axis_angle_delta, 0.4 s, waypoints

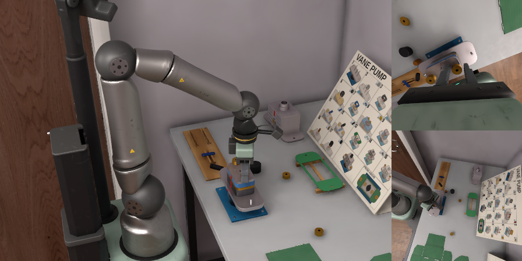R 336 25 992, 0 0 -100, -35 -94 0, 34. Base. Camera -107 -1229 1993, 20 82 -54, 96 -27 -5

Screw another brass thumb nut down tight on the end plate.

position: 0.0 0.0 0.1; rotation: -0.13 -0.17 0.98 0.3; gripper: 0.0
base: 0.0 -0.1 0.0
